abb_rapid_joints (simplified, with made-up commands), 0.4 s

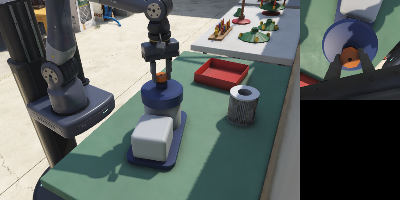R joints -17 20 83 0 77 -128, 463 121 209, 0 0 -100, -58 -82 0, 38. Torso joints 412. Camera 903 -472 605, -54 64 -55, 79 61 -6
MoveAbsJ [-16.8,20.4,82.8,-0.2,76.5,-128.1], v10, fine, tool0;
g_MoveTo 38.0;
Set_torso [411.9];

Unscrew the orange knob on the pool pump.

MoveAbsJ [-16.6,20.3,82.9,0.1,76.4,-162.4], v10, fine, tool0;
g_MoveTo 28.5;
